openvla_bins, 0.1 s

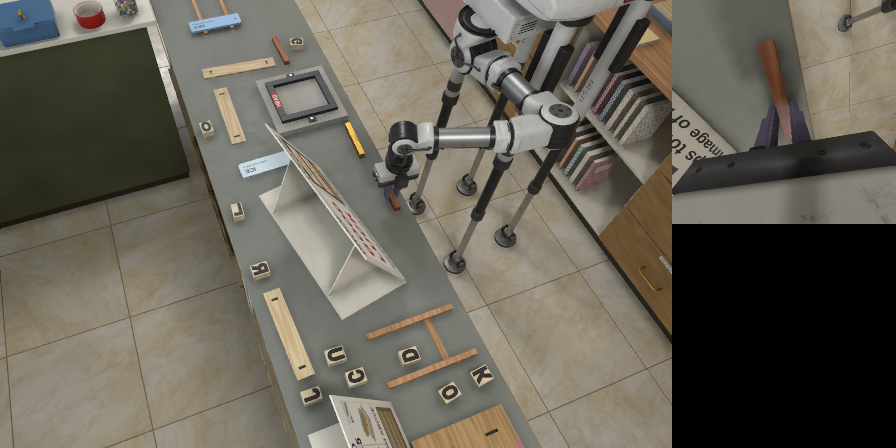R 151 -85 1471, -5 53 85, 95 -25 21, 16. Base. Camera 1212, 4 -53 -84

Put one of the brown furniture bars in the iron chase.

125 119 122 128 128 128 24 128 128 128
